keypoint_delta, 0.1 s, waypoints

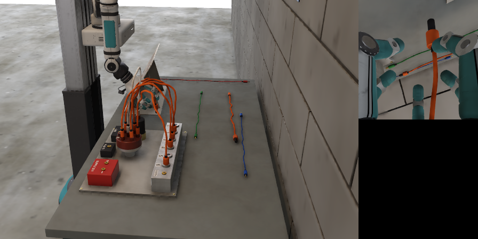R -134 727 1757, 67 75 4, 73 -66 17, 69, tips 0 -43 147, 41 -13 146, 25 35 146, -25 34 147, -41 -13 147. Base. Camera 832, 0 42 91, 100 0 0

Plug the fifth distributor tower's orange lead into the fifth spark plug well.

R496499498495503499502497501t500500500i500500500m500500500r500501499l500500500 B500500500
